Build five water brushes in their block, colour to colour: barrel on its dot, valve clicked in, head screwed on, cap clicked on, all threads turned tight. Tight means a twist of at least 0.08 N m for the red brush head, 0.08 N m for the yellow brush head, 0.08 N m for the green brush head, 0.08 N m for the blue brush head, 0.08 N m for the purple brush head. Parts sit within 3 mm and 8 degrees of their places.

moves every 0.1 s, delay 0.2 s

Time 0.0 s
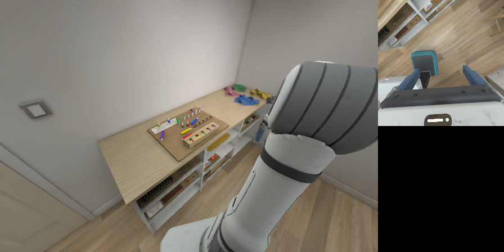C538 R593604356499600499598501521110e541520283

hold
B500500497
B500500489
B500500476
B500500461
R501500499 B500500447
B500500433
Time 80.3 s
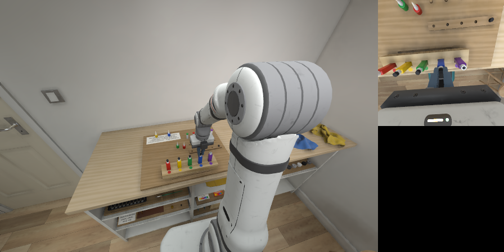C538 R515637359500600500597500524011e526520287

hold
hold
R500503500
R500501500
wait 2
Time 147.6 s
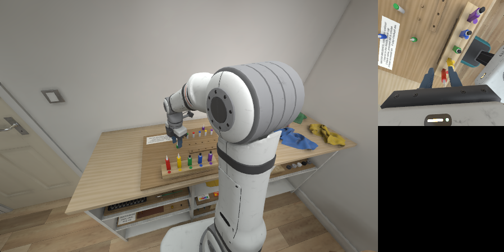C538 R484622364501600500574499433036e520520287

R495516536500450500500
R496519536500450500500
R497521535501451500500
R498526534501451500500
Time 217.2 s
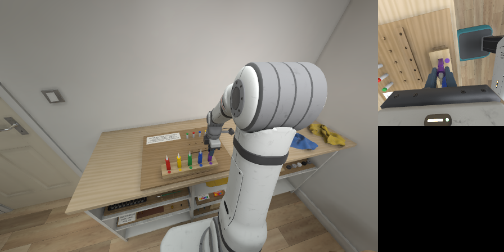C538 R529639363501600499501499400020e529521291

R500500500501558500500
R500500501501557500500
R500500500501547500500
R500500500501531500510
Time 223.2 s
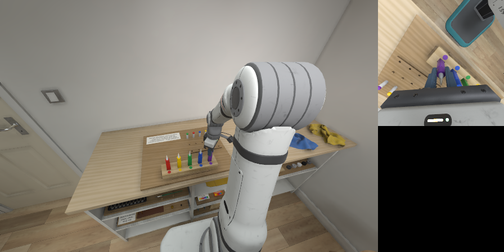C538 R529639363500600499451499413020e529521292

R500500501501532500510
R500500501500506500507
R500500501500481500500
R500500500501460500500
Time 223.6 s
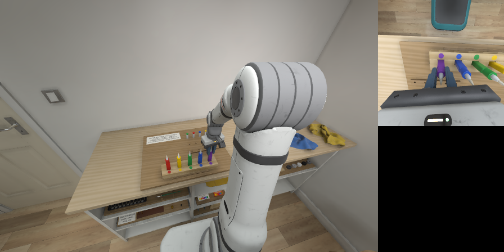C538 R529639363500600499406500465020e529521291

R500500500500447500500
R500500500500442499500
R500500500500441499500
R500499499500441500500
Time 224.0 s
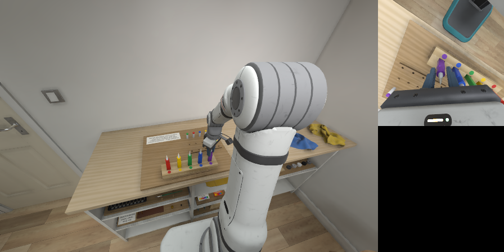C538 R529639363500600500445500416027e529521291

R501499500499441500500
R501500500499440499500
R500501500500440499500
R499500500500441500500
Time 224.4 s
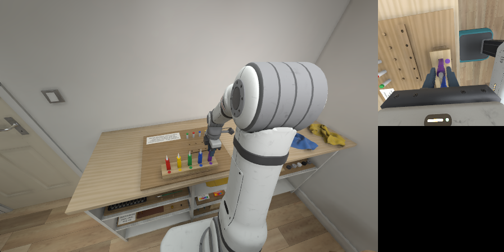C538 R529639363500600500530500405027e529521291

R500499500500441500500
R500500500499441499500
R500500500499441499500
R500500500500441500500
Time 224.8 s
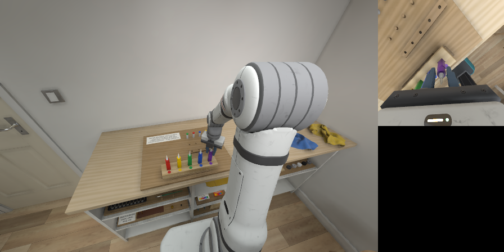C538 R529639363500600500593500464027e529521291

R501500500500441500500
R500500499500441499500
R500500500500440499500
R500499500500440499500
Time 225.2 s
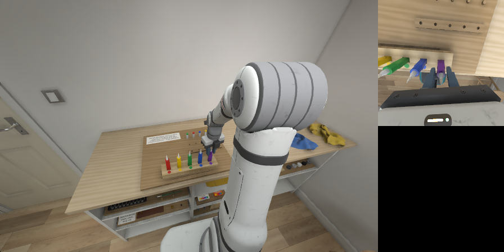C538 R529640363500600500587500549027e529521291

R500499500499443499500
R500500500499453500500
R500500500500468500473
R500500500500493500500
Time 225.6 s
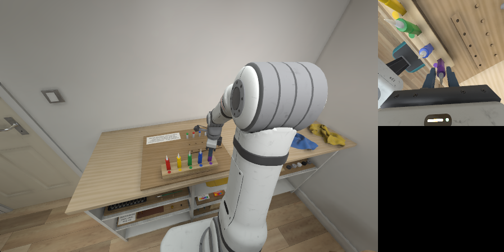C538 R529639363501600500519500598027e529521291

R500500500500517500500
R500500500500536500500
R500500500501548500500
R500500500501552500500
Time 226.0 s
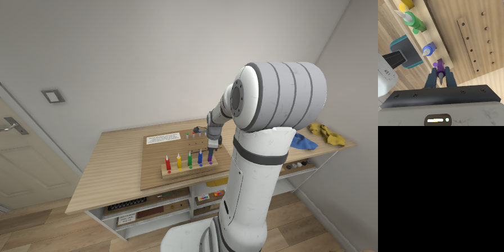C538 R529639363500600500520500598020e529521291

R500500500501553501500
R500500501500553501500
R500500501500551501500
R500500500501538500500
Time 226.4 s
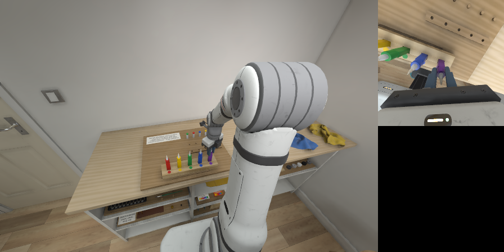C538 R529639362500600500577500564020e529521291

R500500500501525500500
R500500500501519500500
R500500501500518500500
R500500501500517500500
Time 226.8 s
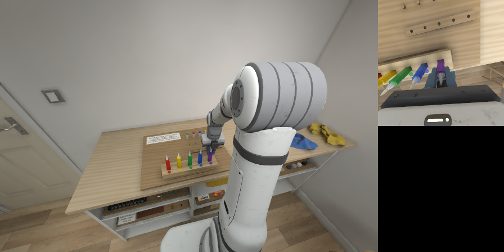C538 R529640363501600500600499507020e529521291

R500500500501519500500
R500500500501532501500
R500500500501544501500
R500500501501544500500
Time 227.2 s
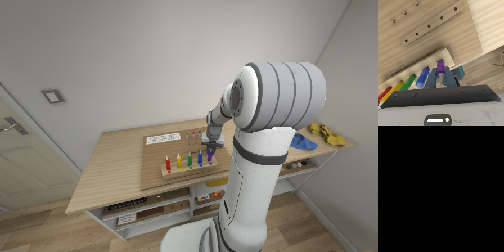C538 R529640363501600499598499483020e529521291

R500500501501537500500
R500500501501528500500
R500500500501522500500
R500500500501519500500
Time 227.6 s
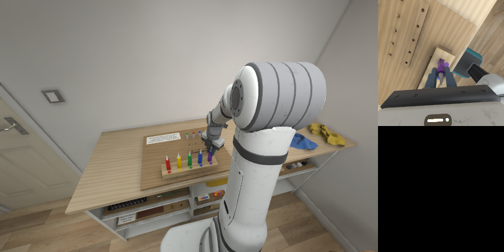C538 R529640363501600499571499429020e529521292

R500500501501518500500
R500500501501518501500
R500500501501519500500
R500500500501519500500
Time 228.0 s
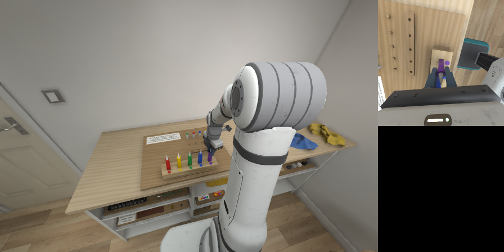C538 R529640363501600500543499410020e529521291

R500500501501517500500
R500500501501513500500
R500500501500509500500
R500500500500498500500
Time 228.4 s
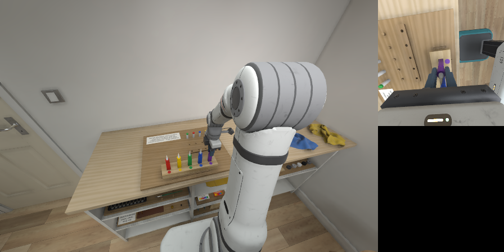C538 R529640363501600500518500402020e529521291

hold
hold
hold
hold
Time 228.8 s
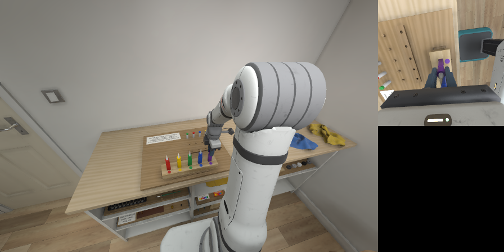C538 R529640363501600499517499402020e529521291

R500500500500500500510
hold
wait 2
R500498500
R500489500
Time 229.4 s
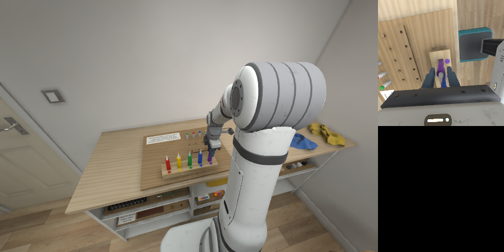C538 R529640363501600499517499402030e529521291

R500478501
R499463504500499500500
R497453512500497500500
R493459529500492500500
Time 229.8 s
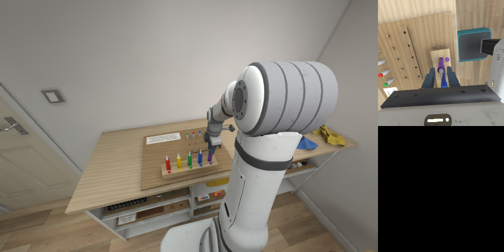C538 R529633363501600499518499402030e529520288

R489472545500488500500
R486488556499486500500
R485500559500486500500
R483510558500485500500
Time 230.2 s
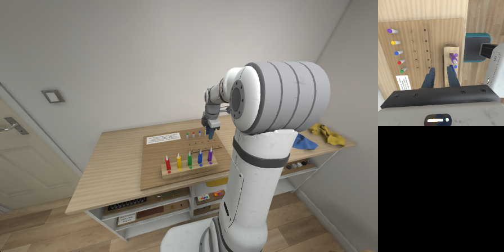C538 R526617378501600500531500405030e529520290

R481517556500485500500
R480525553501486501500
R480530550501486501500
R480536545501487500500
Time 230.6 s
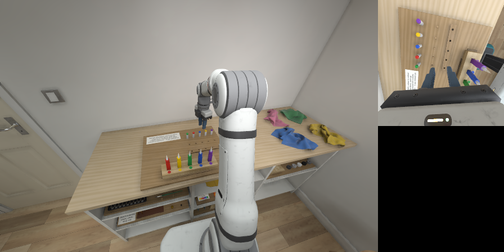C538 R518622402501600499551499414030e526529313

R481541540501488500500
R485543529501491500500
R491540519501494500500
R495530509501496500500
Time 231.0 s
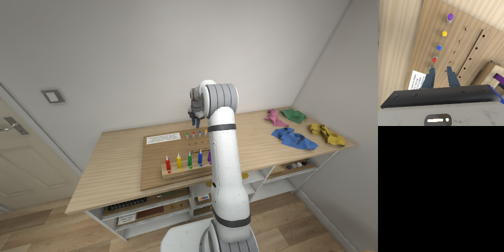C538 R510638420500600499566499425030e521543333

R498520503
R499511500
hold
hold
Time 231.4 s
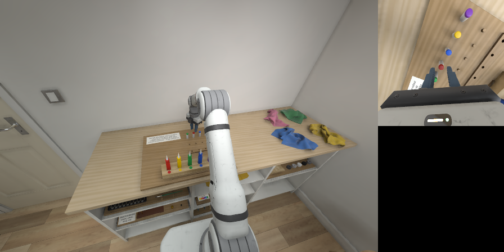C538 R508650424501600500569500428030e519551340

hold
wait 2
R500509499
R500518499
R499522499
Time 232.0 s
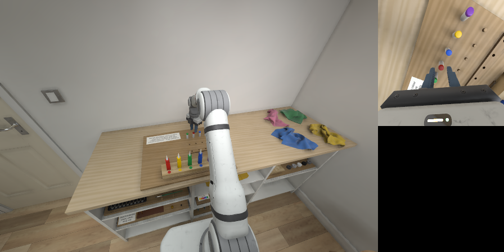C538 R508651424500600500569500428030e519551341

R499520499500500501470
R500513499
R500505500500500500500
R500501500
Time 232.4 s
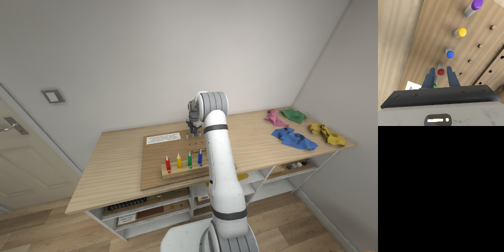C538 R508658424500600500569500428030e519554343

hold
hold
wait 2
R499490499
R497479497500499500500
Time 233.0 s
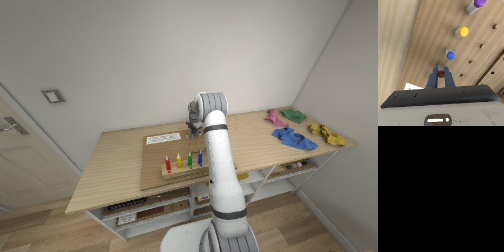C538 R508660424500600500569500428015e519554344

R487467489500494500500
R477462479500489500500
R470462471500486500500
R468466465500484500500
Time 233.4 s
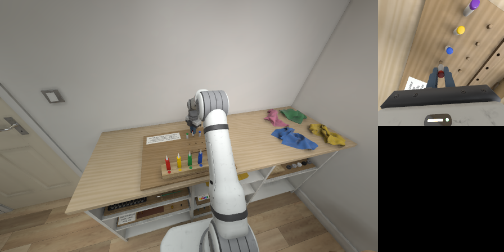C538 R505652422500600500572500430015e518550340

R467469461499483500500
R468471458499483500500
R471473456500482500500
R473474454500482500500
